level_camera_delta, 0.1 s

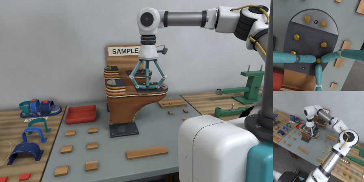R 46 289 689, 0 100 0, -3 0 -100, 13, tips 0 -13 167, 11 7 168, -11 7 167. Base. Camera 485, 0 38 93, 100 0 0

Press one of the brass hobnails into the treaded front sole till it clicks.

R500496500500500500492t500505500i496497500m504498500 B500500500
